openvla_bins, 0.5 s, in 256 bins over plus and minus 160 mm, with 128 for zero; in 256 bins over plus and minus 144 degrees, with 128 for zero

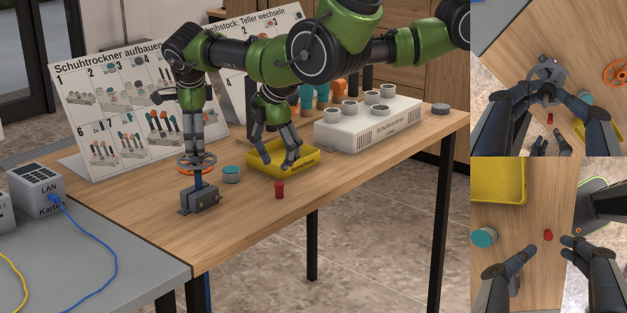R 90 7 1437, 13 91 39, 78 15 -61, 36, tips 0 -27 146, 12 26 147, -12 26 147. L -83 -19 1404, 5 95 32, -3 -32 95, 18, tips 0 18 144, 12 -17 146, -12 -17 146. Base. Camera 685, -5 -91 -41

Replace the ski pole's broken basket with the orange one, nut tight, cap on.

128 128 128 128 128 128 73 128 128 128 128 128 128 128 128 128 128 128 127 128 128 128 37 128 157 145 128 105 139 128 104 139 128 128 128
